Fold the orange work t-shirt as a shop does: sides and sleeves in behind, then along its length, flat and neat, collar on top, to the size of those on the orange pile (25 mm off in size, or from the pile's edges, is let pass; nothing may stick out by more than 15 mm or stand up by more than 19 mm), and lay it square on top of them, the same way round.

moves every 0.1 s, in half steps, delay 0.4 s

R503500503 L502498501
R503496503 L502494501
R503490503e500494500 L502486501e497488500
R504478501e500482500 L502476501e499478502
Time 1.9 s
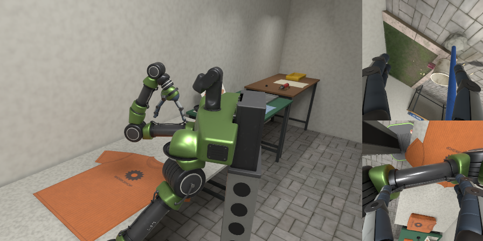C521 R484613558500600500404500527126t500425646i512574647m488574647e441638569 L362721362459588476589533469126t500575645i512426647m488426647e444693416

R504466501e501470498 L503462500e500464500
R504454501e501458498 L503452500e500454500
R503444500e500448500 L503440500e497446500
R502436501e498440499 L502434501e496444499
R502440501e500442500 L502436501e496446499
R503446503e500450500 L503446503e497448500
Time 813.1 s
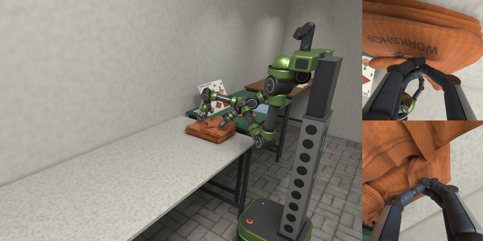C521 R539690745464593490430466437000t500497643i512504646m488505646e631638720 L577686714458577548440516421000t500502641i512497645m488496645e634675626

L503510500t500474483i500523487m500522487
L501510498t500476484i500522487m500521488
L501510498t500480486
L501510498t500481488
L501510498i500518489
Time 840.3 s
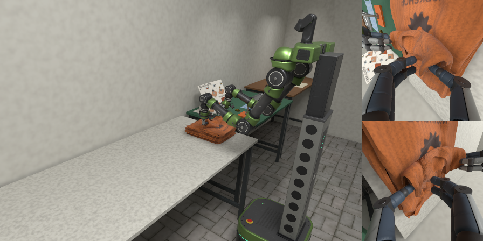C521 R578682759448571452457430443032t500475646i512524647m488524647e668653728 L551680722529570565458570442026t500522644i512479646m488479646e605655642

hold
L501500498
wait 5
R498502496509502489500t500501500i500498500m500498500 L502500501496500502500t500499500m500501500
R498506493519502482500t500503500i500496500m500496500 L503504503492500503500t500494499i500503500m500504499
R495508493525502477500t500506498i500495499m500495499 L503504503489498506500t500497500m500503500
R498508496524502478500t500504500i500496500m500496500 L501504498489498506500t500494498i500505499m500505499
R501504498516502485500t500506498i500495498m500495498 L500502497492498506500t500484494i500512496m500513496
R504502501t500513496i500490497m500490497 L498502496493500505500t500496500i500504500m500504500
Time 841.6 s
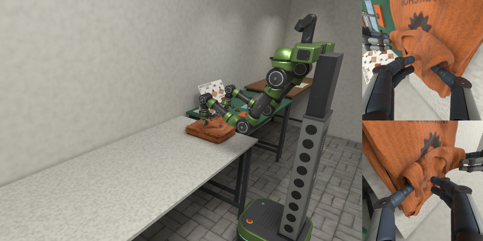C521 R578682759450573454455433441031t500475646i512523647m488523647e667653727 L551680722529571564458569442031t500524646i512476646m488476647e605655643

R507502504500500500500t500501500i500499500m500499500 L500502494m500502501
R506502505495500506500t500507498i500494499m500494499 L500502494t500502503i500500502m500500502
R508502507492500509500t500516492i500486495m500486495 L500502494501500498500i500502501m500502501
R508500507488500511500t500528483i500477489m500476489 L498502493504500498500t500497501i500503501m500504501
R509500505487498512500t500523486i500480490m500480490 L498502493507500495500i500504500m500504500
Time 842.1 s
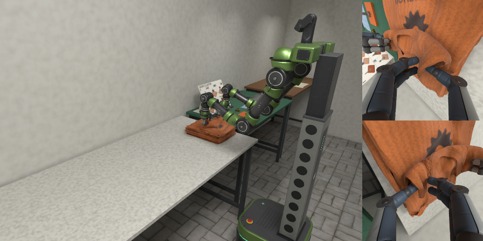C521 R577684759459584465447446435010t500487643i512514645m488514645e664652726 L551682721525576559456564437011t500513643i512485645m488485645e606655644

R507498504487498512500t500521488 L498500493508500497500t500493497i500505498m500506498
R506498502487498512500m500482491 L498498496510500495500t500481490i500515494m500515493
R504496501488498511500 L500496497510502495500t500472482i500523489m500523488
R504498501489498509500i500481491 Lt500472482i500523489m500523488
R502498501493500508500m500481491 Li500522489
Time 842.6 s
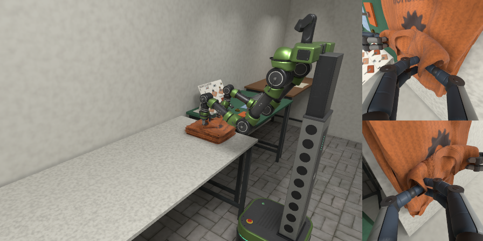C521 R578684760454579459450439438000t500494640i512508643m488508643e666653727 L550682721526575560456565438009t500513646i512486647m488488647e606655643

R503498500496500505500 Lt500476485
R501498498
hold
Rt500521487m500481490
hold
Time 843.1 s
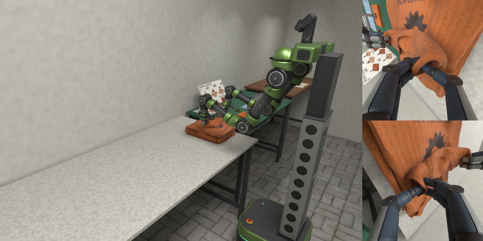C521 R579684760449571452456431443000t500494640i512509644m488508644e669654728 L550682720529571564458569442000t500505642i512491645m488494644e605655642

hold
R500492503 L498494499503500500500
R498484506499498502500 L493488499
R495478509 L487484500506500500500
R494478510499498504500 L484484500
R492480512499498504500 L482486500503502500500
R492482512 L480488501503502500500
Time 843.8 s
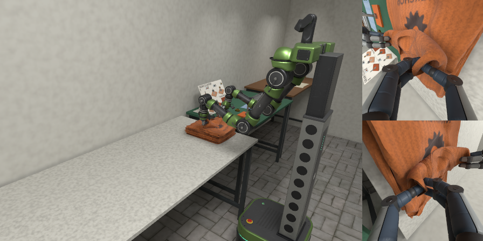C521 R579684761448571452457430443000t500494640i512508644m488508644e669654728 L550682720529571564458570442000t500505642i512491645m488494644e605655642

R490486512499498504500 L480490504504502501500
R487490512 L480494504506502500500
R484494515499498502500 L479496506
R483496517499496502500 L477498509501502498500
R480498520 L472498511501502498500
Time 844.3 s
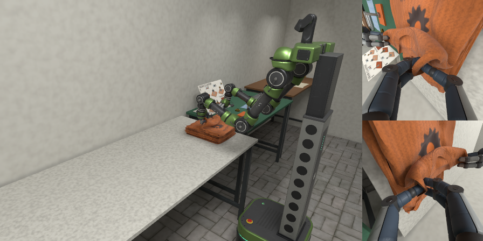C521 R577680763447569451459429443000t500494640i512508644m488508644e667652731 L546679721530569566458572444000t500505642i512491645m488494644e602654643

R479498521497496500500 L471500512501504498500
R476498522497498500500 L470498514501504498500
R475498523497498500500 L470500514501504498500
R475498523499498502500 L468500515501502498500
R476498522499496502500 L471500515501502498500
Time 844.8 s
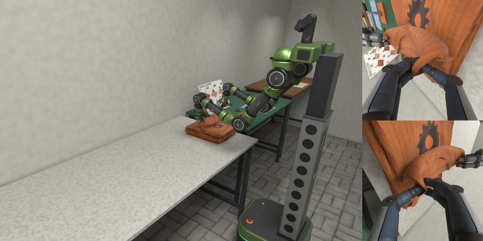C521 R573679767448568449461427443000t500494640i512508644m488508644e663649734 L541679723532567567458573447000t500505642i512491645m488494644e598651644

R477498520497498500500 L473500516503502497500
R479502519497498500500 L474502515
R479506519496498502500 L475506513501502496500
R479510519 L475510513
R479514519 L477514512500502497500
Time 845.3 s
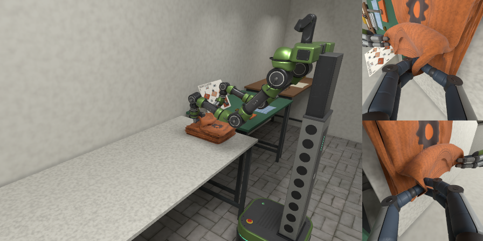C521 R567679772449567446463426444000t500494640i512508644m488508644e658644739 L534679726534566567457574448000t500505642i512491645m488494644e592647648

R478514516497498500500 L477514514500502497500
R480518514 L478516513501502496500
R481516516i500480490 L478516513
R488512511499500502500 L486512507
hold
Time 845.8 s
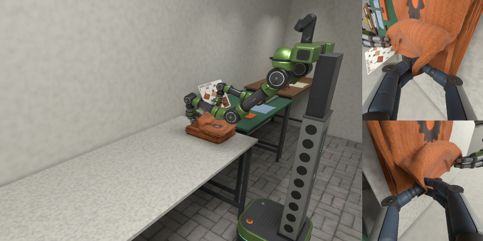C521 R562681776449565444464424445000t500494640i512508644m488508644e653638743 L529681729537565567459576450000t500505642i512491645m488494644e586642651

L500500500
hold
L503498500500500500500
hold
L501498498
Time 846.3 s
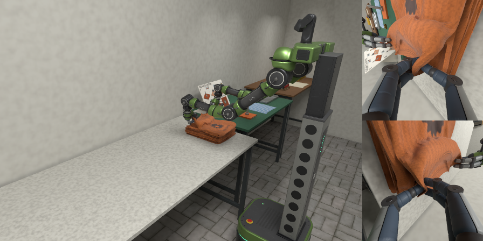C521 R559684778449564442465423446000t500494640i512508644m488508644e649633747 L525684731539563567460577450000t500505642i512491645m488494644e582637653

hold
hold
R499502502 L497502500
R495506506502498501500 L492506503502502501500
R491510511500498503500 L486508507
R490512512502498504500 L485510508503502503500
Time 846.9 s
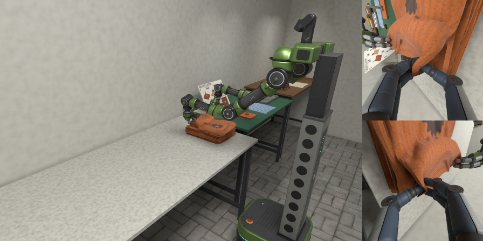C521 R559684778449564442465423446000t500494640i512508644m488508644e649633747 L525684731539563567460577450000t500505642i512491645m488494644e582637654

R490510512 L485510508
R490510512502498504500 L486510507503502503500
R490510512 L486510507
R488510511502498504500 L486510507503500503500
R488510511 L485508508502500504500
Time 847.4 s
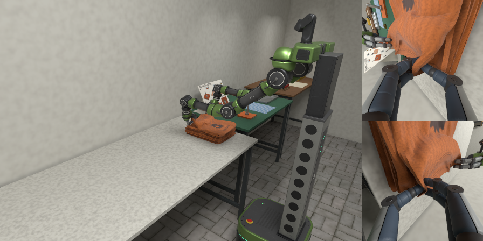C521 R557686780449563442466423446000t500494640i512508644m488508644e648630748 L523686733539563567459577452000t500505642i512491645m488494644e580635655

R491508511502500504500 L486510507502502504500
R496504507
R500502503502500501500
hold
hold
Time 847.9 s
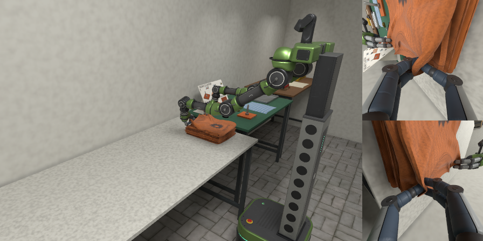C521 R554689783448563442469423445000t500494640i512508644m488508644e644624751 L519688735539562568457577453000t500505641i512491645m488494644e577631656

hold
hold
hold
hold
R505496497
hold
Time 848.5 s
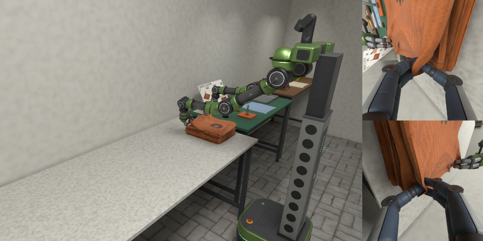C521 R553689784448562442470423444000t500494640i512508644m488508644e643621753 L518689735539563568456577454000t500505641i512491645m488494644e576629657

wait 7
R503496500502500501500 L499496502502500501500
R502494501503502503500 L495496503
R499494502502502504500 L493496505503500503500
R500494500502502504500 L492496503503500503500
R499494502 L492496503
R499496502502500504500 L492496503502502504500
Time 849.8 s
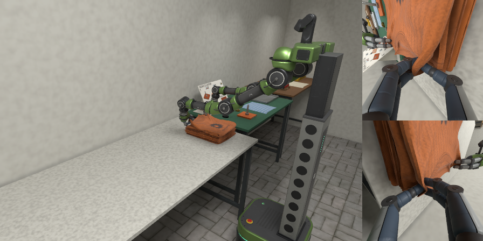C521 R553689784448562442470423444000t500494640i512508644m488508644e643622752 L518689735539563568456577454000t500505641i512491645m488494644e576629657

R499496502502502504500 L493496502502502504500
R499496502502502504500 L492496503503502505500
R499494502503502503500 L492494503
R497494500503500503500 L495494503503500503500
R498494499503500503500 L497496500
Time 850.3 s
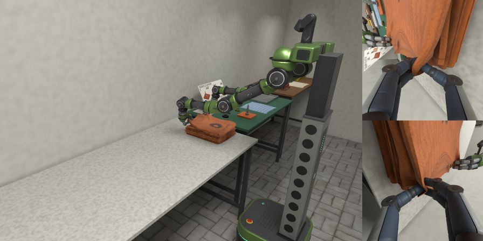C521 R552689785445562444471423443000t500494640i512508644m488508644e644623752 L516689737538562569455577455000t500505641i512491645m488494644e574626658

R501496498
L501496498
hold
hold
hold
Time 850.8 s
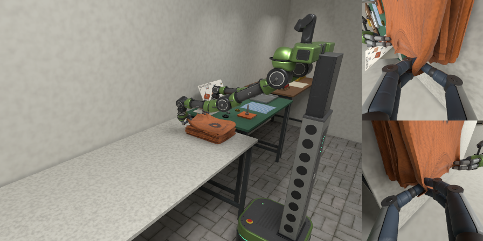C521 R551688785444562445472423442000t500494640i512508644m488508644e644623752 L514688738537561570453577457000t500505641i512491645m488494644e572624659

hold
hold
L504496495
hold
hold
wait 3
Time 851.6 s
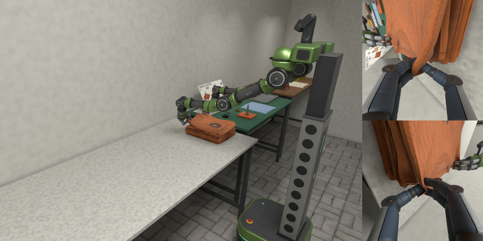C521 R551688785443562445472423442000t500494640i512508644m488508644e644624752 L514688738537561570453577457000t500505641i512491645m488494644e572624659

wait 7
R501496498 L501496498500500503500
R499496502500500503500 L499494502502500504500
R497494503502500504500 L497494503
R497494503 L495494503502500504500
R497494503503500503500 L495494503503500505500
R496494502503500503500 L495494503
R496496502505500504500 L495494503503500505500
R496494502 L495494503
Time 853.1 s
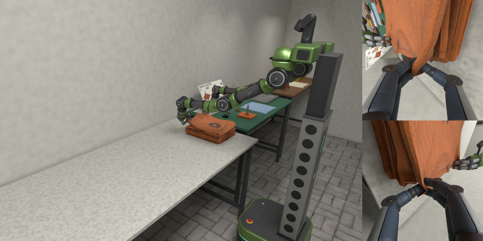C521 R550688786443561445473423442000t500494640i512508644m488508644e644623752 L513688738536562570452577458000t500505641i512491645m488494644e573624659

R500496500502500504500
hold
hold
R504496498
hold
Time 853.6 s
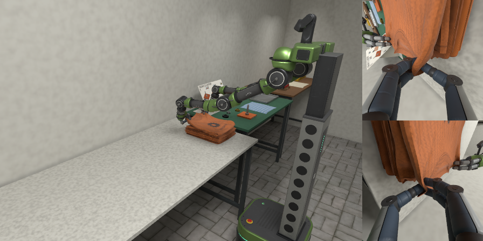C521 R548687787441561447475424440000t500494640i512508644m488508644e643622752 L511687740534561571449576459000t500505641i512491645m488494644e572623659

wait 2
R504502498 L504502498
R504514498e493504505 L504514498e495506503
R504526498e495520503 L504526498e495520503
R504532498e495530503 L503532497e496530502
R503522497e495518503 L503522497e496520502
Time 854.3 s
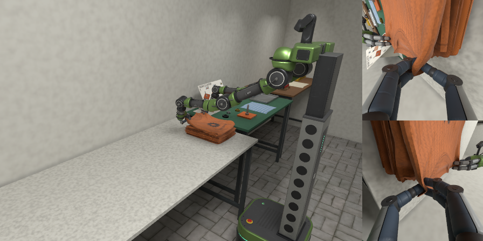C521 R548687787441560447476424440000t500494640i512508644m488508644e644623752 L511687740534561571449576459000t500505641i512491645m488494644e572623660

hold
hold
hold
hold
R504498498
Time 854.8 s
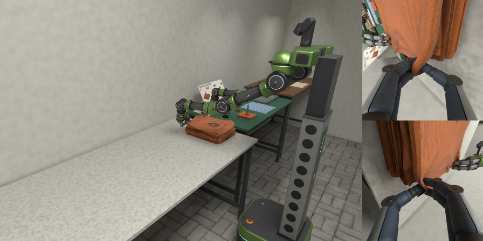C521 R548693787441560447476423440000t500494640i512508644m488508644e644628752 L511693740534561571449576459000t500505641i512491645m488494644e572628660

hold
hold
hold
hold
hold
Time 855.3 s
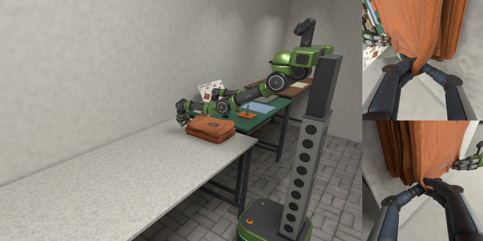C521 R548693787441560447476424440000t500494640i512508644m488508644e644628752 L511693740534561571449576459000t500505641i512491645m488494644e572628659

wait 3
R505500497500500497500 L503502497
R505502497500502494500 L505506497497500500500
R507504495501502493500 L505506497496500499500
R505502497501500493500t500520488i500481491m500482491 L505504497494500498500t500478486i500520490m500519490
R504500495t500519489i500482491 L505500497t500483491i500515493m500514493
R504496495t500517491i500484493m500485493 L505496497t500486493i500513494m500512494
R507494492t500511495i500489495m500489495 L508494497t500491496i500509496m500508496
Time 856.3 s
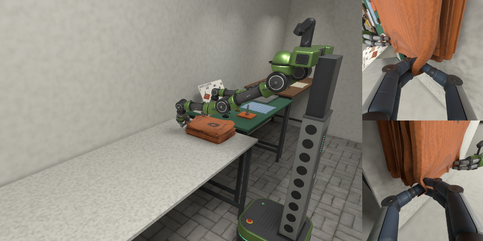C521 R548693787442562447474424441000t500494640i512508644m488508644e643627752 L511694740534562570449575458000t500505641i512491645m488494644e571627660

R505490491t500509497i500491497m500492497 L510492498t500503501i500500499m500498500
R505488491t500504499i500495498m500495498 L510490498t500511504i500494502m500491502
R502488491t500494503i500503501m500504501 L508488499t500513504i500493502m500490502
R502488494t500487504i500509502m500510502 L508490499t500513503i500490502m500488502
R502490494m500509502 L508492499t500506501i500495501m500494501
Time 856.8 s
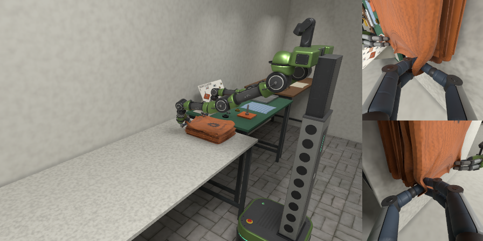C521 R549693787443563447472425440000t500494641i512509644m488508644e642626753 L511694740535563569450575457000t500505642i512490645m488493645e571626661

R505492497t500488502i500510501m500510501 L505494497t500505500i500495500m500495500
R508494499t500495501i500505501m500505501 L501494493m500497500
R510494506t500495500i500505500m500505500 L496494489t500503500i500497500m500497500
R514496512t500496500i500504500m500504500 L493494483t500503500i500497500m500497500
R517496514i500504500 L491494479t500503500i500497500m500497500
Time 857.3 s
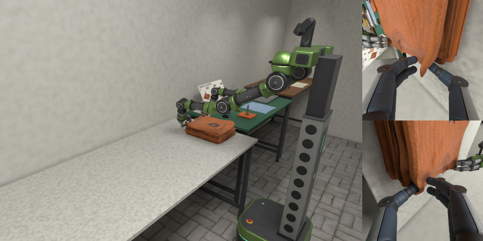C521 R549692786443563447472425440017t500483645i512516646m488517646e643628751 L513693740535563569450575457022t500520646i512481647m488481647e572628660

R520496517t500497500i500504500m500503500 L490496478t500503500i500497500m500497500
R521494518t500497500m500503500 L490496475t500503500i500497500m500497500
R520494517t500496500i500504500m500504500 L490494475t500503500i500496500m500497500
R519492514500502497500 L491492477497498500500t500503500i500496500m500496500
R521488513502502494500t500497500i500504500m500504500 L494488476493498502500t500503500
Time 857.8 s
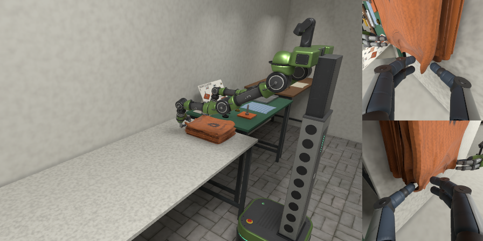C521 R550691788443563447472425440031t500475645i512523647m488523647e644628752 L511692738535563569450575457031t500525646i512477647m488477647e572629659

R524482512504502493500t500497500 L497484473490496502500t500503500i500497500m500496500
R526478509507502492500t500496500i500503500m500504500 L501478469490496502500t500503500i500497500
R530474508505502491500i500503500 L506472466490496502500t500504500i500496500m500496500
R533470505505502491500t500497500i500504500m500504500 L507468464490498502500
R536466502505502491500t500497500 L509462463492496503500t500504500i500496500m500496500
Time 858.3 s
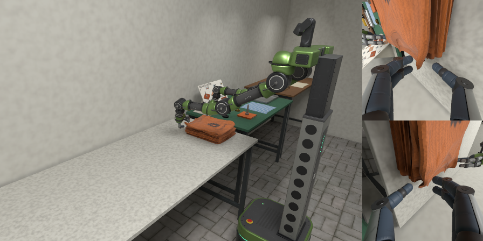C521 R554690792444564448470426440041t500471646i512528647m488528647e645629754 L508691733534565568450574455040t500529646i512472647m488472647e571629657

R537462500505500491500t500496500i500504500m500504500 L511460459490496502500
R540460500505500491500 L514456456492496501500t500504500i500496500m500496500
R538460501505500491500 L513456458492498501500
R530470499 L511468469494498500500
Rt500499500i500501500m500501500 L506482484
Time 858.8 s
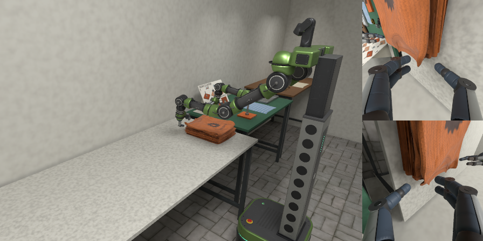C521 R560685793447570451465430438050t500466646i512533647m488533647e649633752 L509685726531570564450569448050t500534646i512467647m488467647e574635654

hold
R501498498500500500500
hold
hold
hold
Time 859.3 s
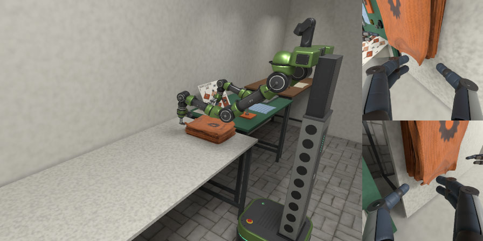C521 R566679794451573453462434436055t500463645i512535647m488535647e651637751 L510679719529573562451567444056t500537646i512464647m488464647e577639651

hold
R501500498
L502500501
hold
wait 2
R503492497505494497500 L505490497496506505500
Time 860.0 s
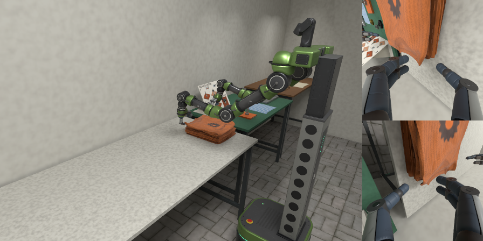C521 R566679794451573453461433436055t500463645i512536647m488536647e651637751 L510679719529573562451567444056t500537646i512464647m488464647e577639651

R502486494510488495500 L510486498492514509500
R502480491515482492500 L513480498488518514500
R505478488517478493500 L514480499487520512500
R505478488518478492500 L517478499485522514500
R505478485518476492500 L518478500485524514500
R503480484519476490500 L518478500484524515500
